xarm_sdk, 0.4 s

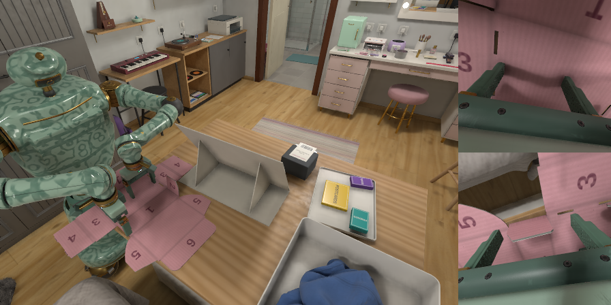R 574 -118 50, -8 1 -100, -100 6 8, 110. L 485 47 15, 0 0 -100, -4 -100 0, 93. Base. Camera 1172 -288 727, -47 63 -62, 81 58 -2
right.set_servo_cartesian([573.8, -117.9, 50.1, 175.3, 0.2, -93.3])
right.set_gripper_position(849)
left.set_servo_cartesian([484.5, 47.4, 14.8, -180.0, -0.2, -2.2])
left.set_gripper_position(715)
base.move(0.0, 0.0, 0.0)

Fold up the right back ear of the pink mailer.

right.set_servo_cartesian([551.8, -121.4, 70.8, 175.8, 0.2, -93.3])
left.set_servo_cartesian([485.0, 48.1, 0.3, -179.7, 0.1, -1.8])
left.set_gripper_position(729)
base.move(0.0, 0.1, 0.0)
